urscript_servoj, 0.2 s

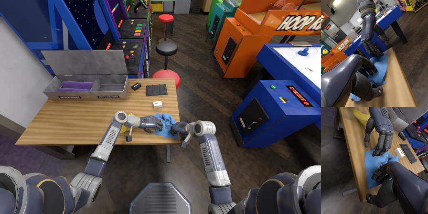R joints 33 0 -39 100 22 -74 -41, 414 -101 32, -4 -3 -100, 70 71 -5, 40, tips 15 19 124, 21 74 125, 4 74 125, -12 75 122, -28 76 109. L joints 33 19 -47 73 70 -70 -81, 455 29 29, 6 -33 -94, -17 93 -34, 40, tips 15 -19 124, 21 -75 126, 4 -75 125, -13 -75 121, -27 -77 109. Torso joints 655. Base. Head 0 52. Camera 108 0 709, 61 0 -79, 0 -100 0
servoj([0.5828, 0.0000, -0.6740, 1.7375, 0.3873, -1.2833, -0.7231]) # right
rq_move(149) # right
set_thumb([0.015, 0.019, 0.124]) # right
set_index([0.021, 0.074, 0.125]) # right
set_middle([0.004, 0.074, 0.125]) # right
set_ring([-0.012, 0.075, 0.122]) # right
set_little([-0.028, 0.076, 0.109]) # right
servoj([0.5798, 0.3292, -0.8173, 1.2696, 1.2184, -1.2222, -1.4215]) # left
rq_move(148) # left
set_thumb([0.015, -0.019, 0.124]) # left
set_index([0.021, -0.075, 0.126]) # left
set_middle([0.004, -0.075, 0.125]) # left
set_ring([-0.013, -0.075, 0.121]) # left
set_little([-0.027, -0.077, 0.109]) # left
set_torso([0.655])
set_base([0.000, 0.000, 0.0000])
set_head([-0.0007, 0.9081])

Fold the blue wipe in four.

servoj([0.5831, -0.0016, -0.6732, 1.7356, 0.3873, -1.2807, -0.7261]) # right
rq_move(148) # right
servoj([0.5774, 0.3270, -0.8176, 1.2665, 1.2179, -1.2160, -1.4241]) # left
rq_move(147) # left
set_little([-0.028, -0.077, 0.109]) # left
set_base([0.000, 0.000, -0.0002])
